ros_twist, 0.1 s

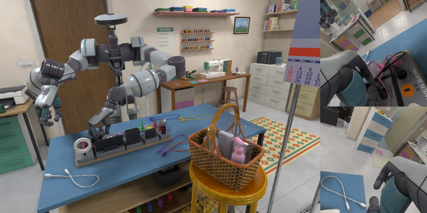R 822 -261 247, 0 0 -100, 97 -25 0, 9, tips 24 37 133, 26 79 135, 9 54 92. L 721 -94 90, 10 3 -99, -49 87 -3, 0, tips 24 -48 133, 28 -69 135, 9 -56 79. Base. Camera 1617 83 576, -92 16 -35, 19 98 -4

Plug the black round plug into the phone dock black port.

right_twist: {linear: {x: 0.000, y: 0.000, z: 0.000}, angular: {x: 0.00, y: 0.00, z: 0.00}}
right_gripper: {position: 0.009}
right_thumb: {thumb_x: 0.000, thumb_y: 0.000, thumb_z: 0.000}
right_index: {index_x: 0.000, index_y: 0.000, index_z: 0.000}
right_middle: {middle_x: 0.000, middle_y: 0.000, middle_z: 0.000}
left_twist: {linear: {x: -0.001, y: -0.002, z: -0.010}, angular: {x: 0.01, y: -0.04, z: 0.00}}
left_gripper: {position: 0.000}
left_thumb: {thumb_x: 0.000, thumb_y: 0.000, thumb_z: 0.000}
left_index: {index_x: 0.000, index_y: 0.000, index_z: 0.000}
left_middle: {middle_x: 0.000, middle_y: 0.000, middle_z: 0.000}
cmd_vel: {linear: {x: 0.000, y: 0.000}, angular: {z: 0.00}}
